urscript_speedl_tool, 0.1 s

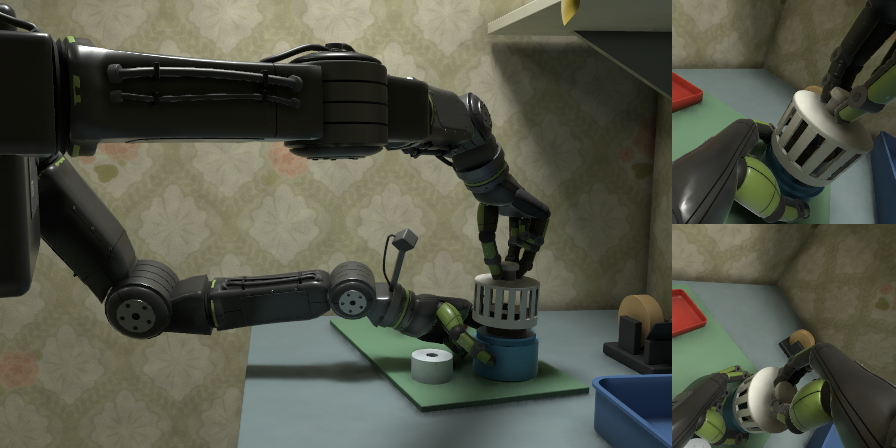R 233 186 950, 1 100 -1, 83 0 56, 15, tips 16 32 124, 24 61 125, 6 62 125, -10 41 57, -21 40 52. L 228 302 954, 72 49 -48, -55 0 -83, 80, tips 17 -1 125, 24 -96 126, 6 -96 125, -10 -41 57, -21 -41 52. Base. Camera 344, 0 13 99, 100 0 0

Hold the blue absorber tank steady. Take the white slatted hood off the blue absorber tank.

speedl(in_tool([-0.006, 0.003, -0.101, 0.00, 0.00, 0.00]), a=5) # right
rq_move(254) # right
set_thumb([0.000, 0.000, 0.000]) # right
set_index([0.000, 0.000, 0.000]) # right
set_middle([0.000, 0.000, 0.000]) # right
set_ring([0.000, 0.000, 0.000]) # right
set_little([0.000, 0.000, 0.000]) # right
speedl(in_tool([0.002, 0.000, -0.003, 0.00, 0.00, 0.00]), a=5) # left
rq_move(81) # left
set_thumb([0.000, 0.000, 0.000]) # left
set_index([0.000, 0.000, 0.000]) # left
set_middle([0.000, 0.000, 0.000]) # left
set_ring([-0.009, -0.008, -0.007]) # left
set_little([-0.005, -0.012, -0.012]) # left
set_base([0.000, 0.000, 0.00])
